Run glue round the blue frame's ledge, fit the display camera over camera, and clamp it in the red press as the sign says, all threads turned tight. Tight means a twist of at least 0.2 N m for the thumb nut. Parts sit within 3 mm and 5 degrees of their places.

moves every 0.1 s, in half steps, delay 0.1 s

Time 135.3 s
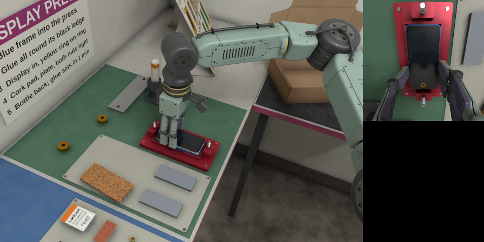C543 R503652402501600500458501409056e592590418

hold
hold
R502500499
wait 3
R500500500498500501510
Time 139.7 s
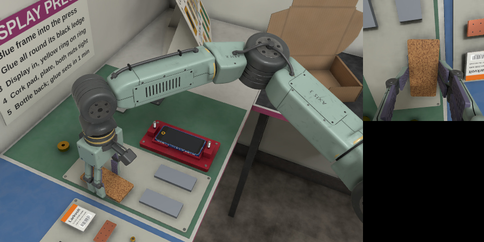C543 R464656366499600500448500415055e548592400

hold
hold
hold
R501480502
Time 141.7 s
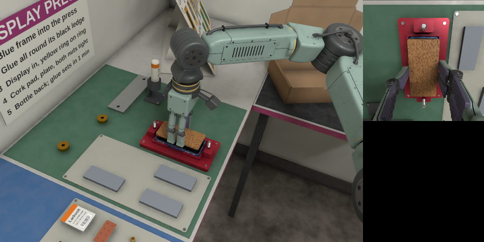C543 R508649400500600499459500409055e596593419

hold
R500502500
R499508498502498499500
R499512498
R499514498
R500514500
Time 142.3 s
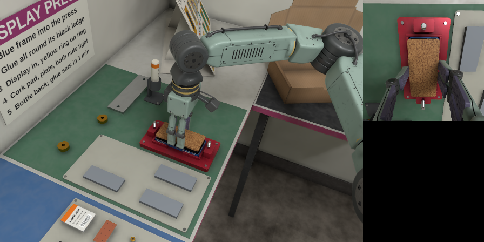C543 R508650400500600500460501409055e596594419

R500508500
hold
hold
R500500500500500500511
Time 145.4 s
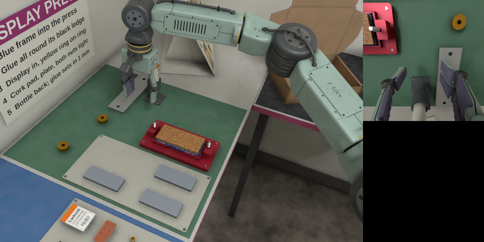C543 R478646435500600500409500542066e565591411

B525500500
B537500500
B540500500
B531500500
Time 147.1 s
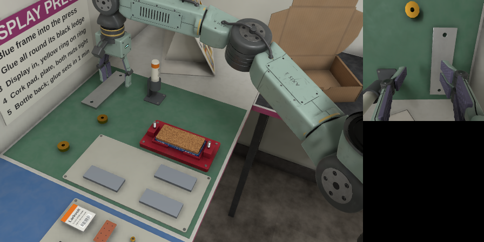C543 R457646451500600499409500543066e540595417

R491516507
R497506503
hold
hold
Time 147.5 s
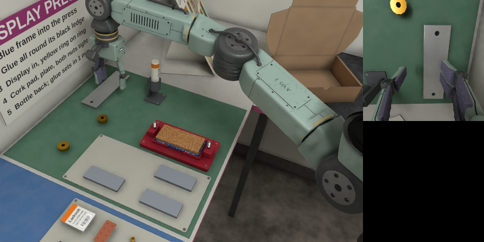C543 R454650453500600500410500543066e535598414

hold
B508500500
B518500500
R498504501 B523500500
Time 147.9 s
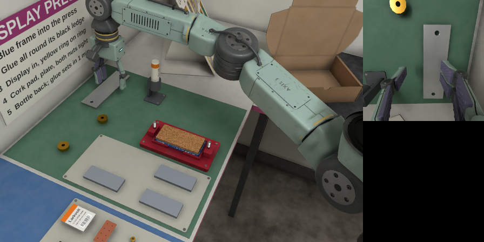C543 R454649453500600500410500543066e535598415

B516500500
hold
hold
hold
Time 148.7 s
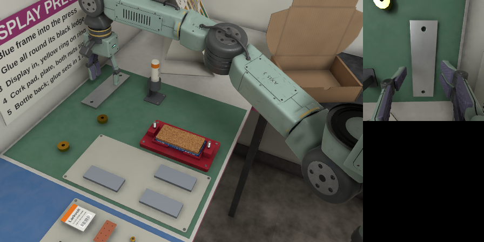C543 R449650458500600500410500543066e530598420

R499526498
R500532500
R498528501
R500524500
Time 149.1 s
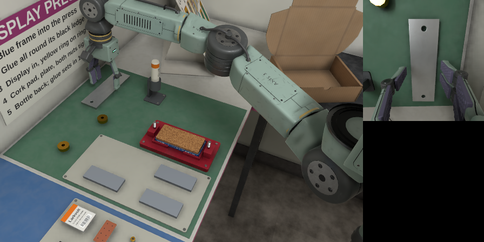C543 R449654458500600500410500543066e531600421

R499520498
hold
hold
R500498500500500500481
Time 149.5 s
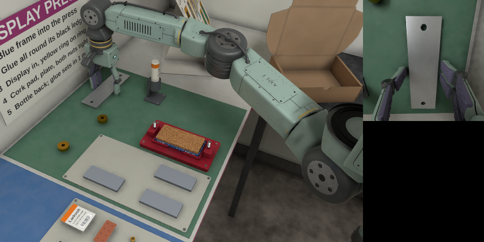C543 R448659457500600500410500543066e531602422

R500500500
hold
hold
hold
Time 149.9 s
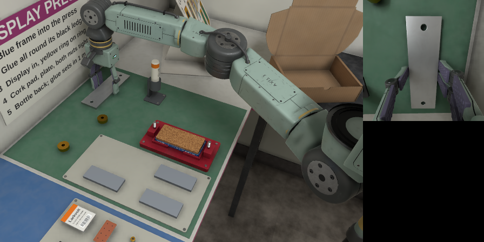C543 R448659457500600500410500543056e531602421

hold
hold
hold
R501480498
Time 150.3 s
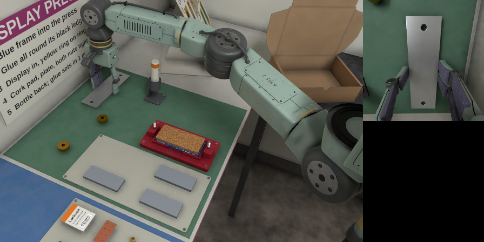C543 R448659457500600500410500543056e531602422

R504460491500498500500
R512444463500484500500
R527442434500468500500e557452523
R540446416500454500500e572448527
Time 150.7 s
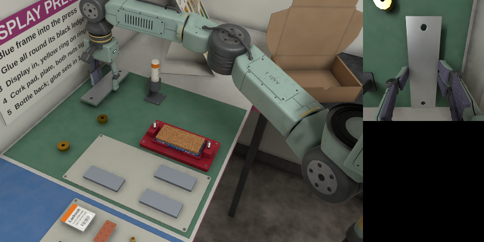C543 R450652454500600500408500539056e534598423

R553456408498444499500e572460525
R560464406498434499500e571470523
R567470408498426499500e570476520
R571474415498424499500e570484518
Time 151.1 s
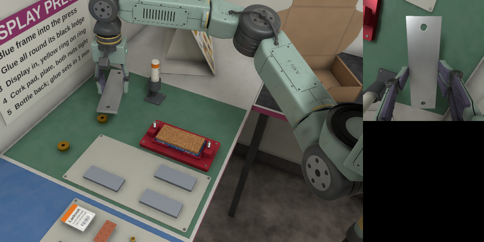C543 R462641432499600501400499491056e554587429

R579480419498424499500e567490516
R584484424498424499500e569496516
R590488429499426498500e568502514
R595492433499430498500e572508513
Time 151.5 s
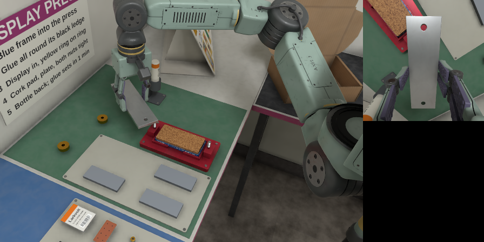C543 R477638417499600500417499444056e566586432

R598498441497438497500e570514511
R596510452497450497500e572520511
R589520462499462498500e571524509
R564526476499478498500e552522506
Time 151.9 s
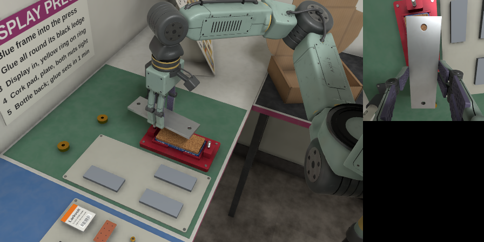C543 R498638404500600500451500413056e582588435

R536526488e530518504
R513518496498500499500e513510502
hold
hold
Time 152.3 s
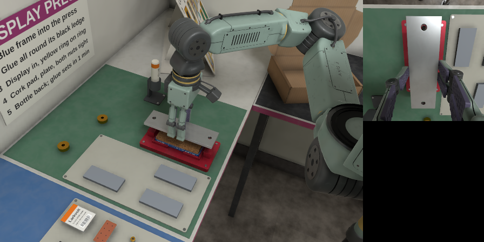C543 R507643400500600500459500409056e590592435

R500498500
hold
R502502499
R502508499
R500510500
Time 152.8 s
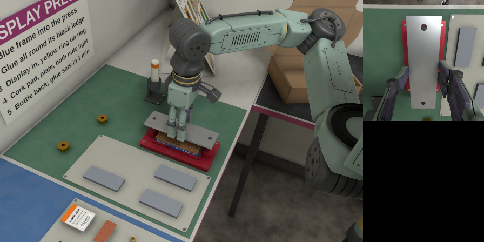C543 R508644400500600500459500409056e590592436

R500510500
R500510500
R500510500
R500510500
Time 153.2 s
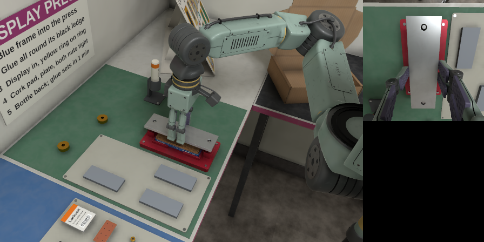C543 R508646400500600500459500409056e590594436

R500510500
R500510500
R500510500
R500510500
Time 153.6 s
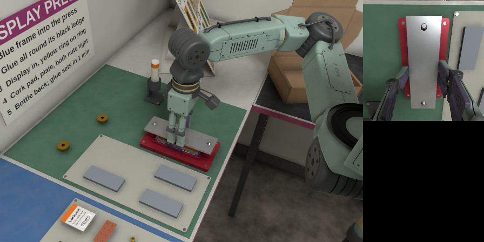C543 R508649400500600500459500409056e590595436

R500498500
hold
hold
hold
hold
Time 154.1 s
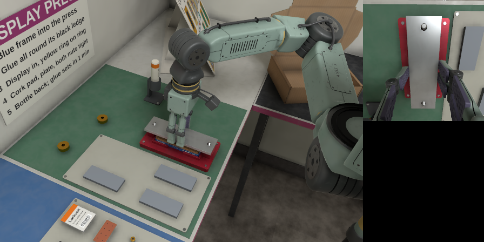C543 R508649400500600500459500409056e590595436

hold
R502496499
R500494500
R500494500
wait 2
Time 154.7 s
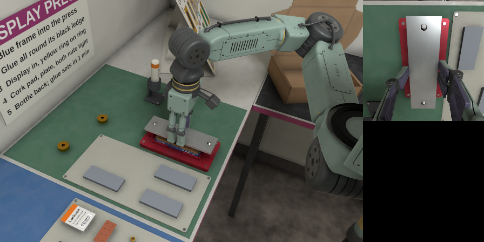C543 R508648400500600500459500409056e590595436

hold
R500504500502500501500
R499508498
R499510498
R500510500
hold
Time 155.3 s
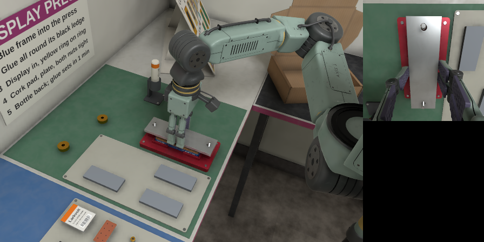C543 R508650400500600501459500409056e590596436

R500498500
hold
hold
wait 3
R500498500500500500510
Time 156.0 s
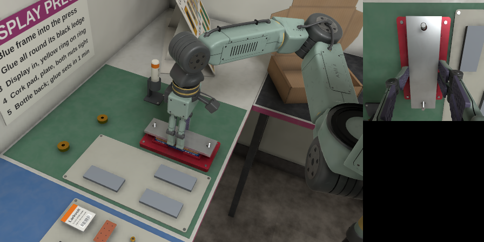C543 R508650400499600501459500409056e590596436

R500500500
hold
hold
hold
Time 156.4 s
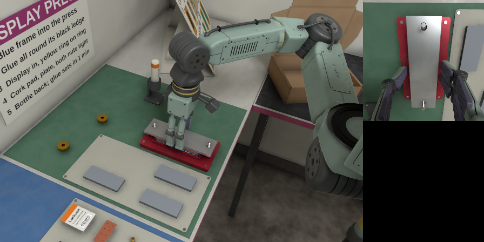C543 R508650400499600501459500409066e590596436

hold
R500482500
R492464502500496500500
R465458514500472500500
R434462525500444500500
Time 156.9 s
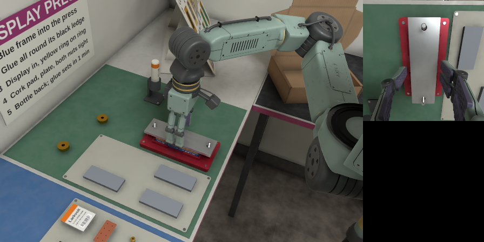C543 R507646400499600501460501408066e590594436

R417472530499420498500e421508502
R415484530499406498478e422504497
R415492530500400500500e431488491
R419498529502400501500e435496490
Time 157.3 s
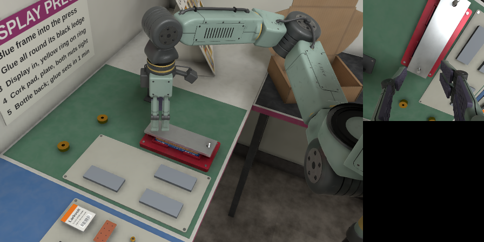C543 R491640406500600499515499401064e574596436

R421502529502398501500e433512490
R421506529501398502500e430522489
R419512531501400502500e434522486
R416516532501402502500e426522480
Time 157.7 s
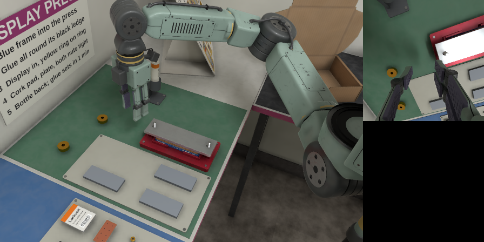C543 R473640413501600499579499439044e559597434

R415526530502414501500e426520475
R421534529502430501500e432520474
R444536522501458502500e455518482
R470532513
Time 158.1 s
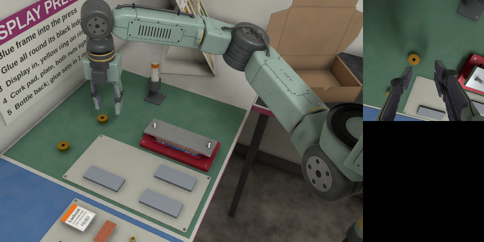C543 R455645419501600499600499499044e543602428

R489518505503498503500
hold
hold
hold
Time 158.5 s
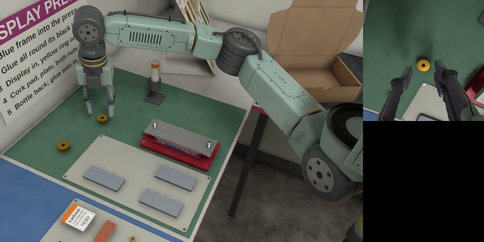C543 R452649421500600500600500506044e540604427

R501512502
R501524502
R501532502
R500530500
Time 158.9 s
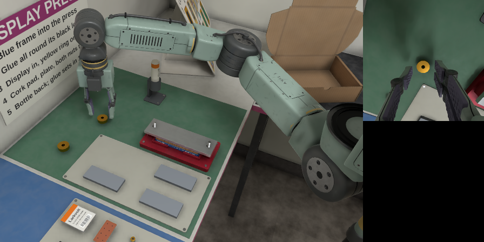C543 R452652421500600500600500505044e541605428

R500526500
R500520500
R500510500
hold
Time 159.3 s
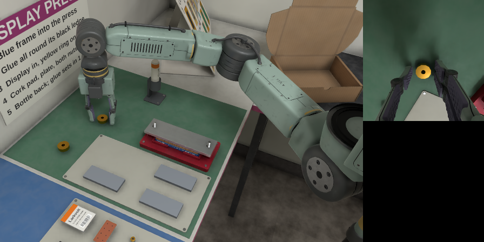C543 R452657421500600500600500505044e541608428

R500500500
R500500500498500501479
hold
R500500500500500500500
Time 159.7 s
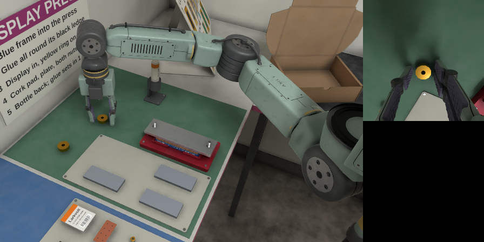C543 R452658421500600499600500505042e541609428

hold
hold
hold
hold
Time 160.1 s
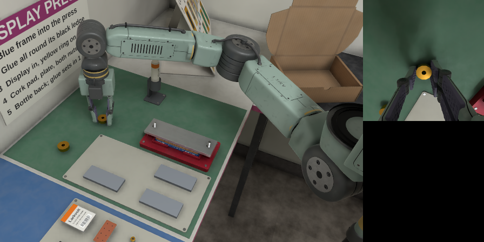C543 R452658421500600500600500505028e541609428

R500500500500500500493
R500500500500500500504
hold
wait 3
R502482499
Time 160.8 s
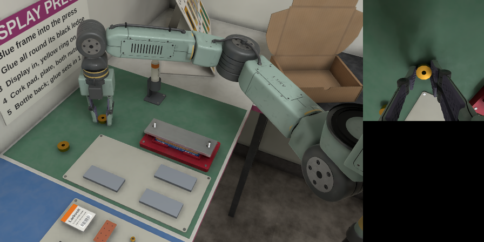C543 R452658421500600500600500505028e541609428

R506464498500496500500e502478499
R525454493500472500500e521470507
R544452485500446500500
R551458483500432500500
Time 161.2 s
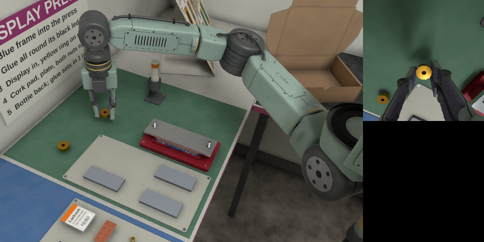C543 R455650420500600500598500520028e543605429

R551468483499426498500e537486514
R549476484499426498500e541470511
R547480482499426498500e545470510
R548482484499426498500e538488510
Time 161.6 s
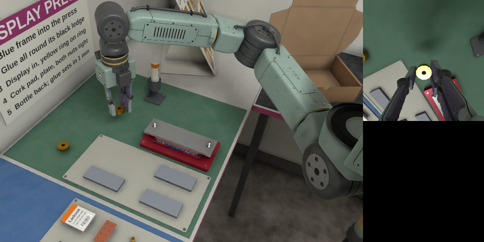C543 R466643416500600500573500568028e552601432

R548484484499426498500e542484509
R551486483500424500500e548474507
R555486480500424500500e548488509
R559492479498430499500e547508512
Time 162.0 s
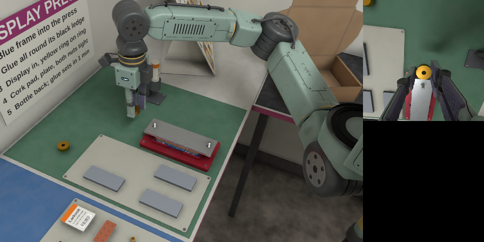C543 R477640412499600501525499597028e562596434

R561502481499438498500e543516511
R548512484499460498500e536516509
R530518489499482498500
R513514496
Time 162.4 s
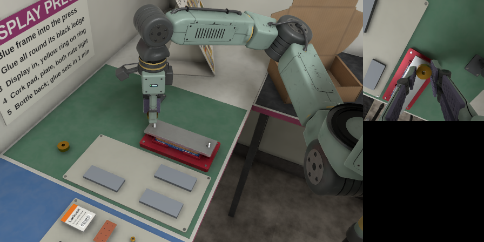C543 R489641409500600501487499599028e572598437

hold
R500500500500500500500
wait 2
R499502498498500501500
R498506499
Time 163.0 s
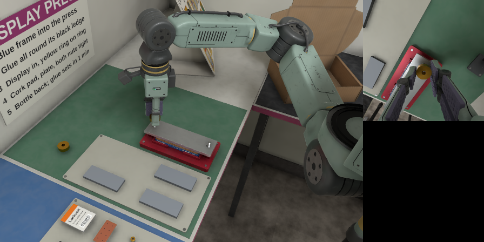C543 R490642408500600501485499599028e573600437

R498510501
R500510500
R502510499
R500510500
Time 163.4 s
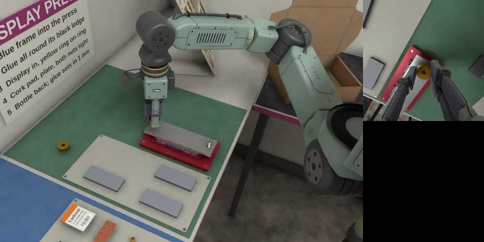C543 R489644408500600500485500599028e573601437

R500508500
R500508500500498500500
hold
hold
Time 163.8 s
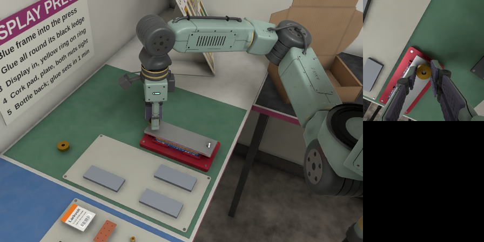C543 R490646408500600500485500599028e573602437

hold
R500500500500550500500e504488499
R498500501500600500500e505474496
R498500501500616500500
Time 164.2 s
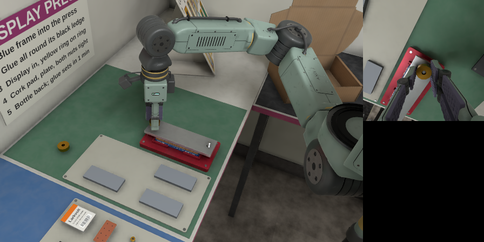C543 R490647408500600500500500600028e574601437

R498500501500616500500e507468494
R498500501500618500500
R498500501500614500500e506466492
R498500501500616500500
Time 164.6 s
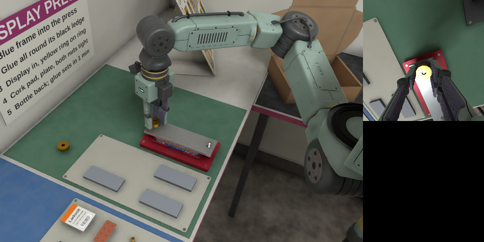C543 R489647408500600500577500564028e575595436

R498500501500618500500e504466491
R498500501500618500500
R498500501500618500500
R498500501500616500500e501492498
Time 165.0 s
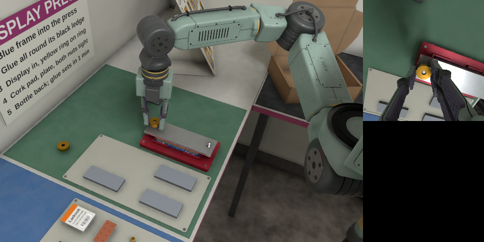C543 R489647408500600500598500481028e576588434

R498500501500616500500e498498499
R498500501500618500500e496506501
R498500501500616500500
R498500501500616500500e499508502
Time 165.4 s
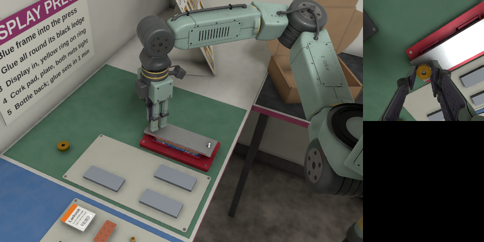C543 R490647408500600500547500412028e576587434

R498500501500618500500
R498500501500616500500e502496499
R498500501500618500500e498502501
R498500501500618500500
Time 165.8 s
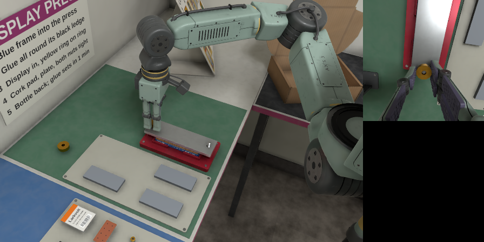C543 R490647408501600500462500407028e576587434

R500500500500618500500e501504502
R500500500502616499500
R498500501500618500500e501506502
R498500501500616500500
